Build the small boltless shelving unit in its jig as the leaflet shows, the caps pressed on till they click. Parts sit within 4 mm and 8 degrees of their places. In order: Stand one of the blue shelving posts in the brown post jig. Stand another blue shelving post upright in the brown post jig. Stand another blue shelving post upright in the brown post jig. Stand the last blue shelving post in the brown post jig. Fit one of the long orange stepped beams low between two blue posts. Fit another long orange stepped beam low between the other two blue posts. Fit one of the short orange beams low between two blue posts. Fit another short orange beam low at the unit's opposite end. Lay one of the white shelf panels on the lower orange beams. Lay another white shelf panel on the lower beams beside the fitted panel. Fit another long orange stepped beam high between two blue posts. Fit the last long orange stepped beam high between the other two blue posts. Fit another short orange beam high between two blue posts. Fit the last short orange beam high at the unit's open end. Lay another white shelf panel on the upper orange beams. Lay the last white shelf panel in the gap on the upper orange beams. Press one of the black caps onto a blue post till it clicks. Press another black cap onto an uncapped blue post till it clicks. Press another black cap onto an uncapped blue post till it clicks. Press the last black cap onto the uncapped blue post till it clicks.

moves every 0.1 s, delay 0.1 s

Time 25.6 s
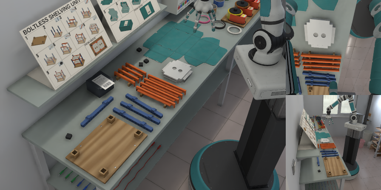C544 R588767677500600500512500401158t500410647i585472647m553573647r447573647l415472647e634645608

hold
R500499499i502499499l498499499
Ri510497495l490497495
Ri519494489l481494489
R501500500i518494489l482494489
Ri516495489l484495489
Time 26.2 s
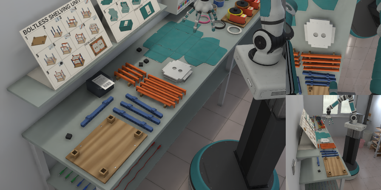C544 R588767677500600500512500401158t500410647i601467638m553573647r447573647l399467638e634645608

Ri512496491l488496491
Ri507498494l493498494
Ri504499496l496499496
hold
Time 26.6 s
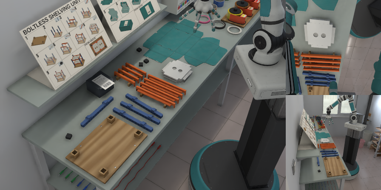C544 R588767677500600500512500401158t500410647i611464630m553573647r447573647l389464630e634645608

R496505491t500504500m498497500r502497500
R489513478t500507500m496494500r504494500
R482521466t500510500m494492500r506492500
R477527458t500510500m494492500r506492500
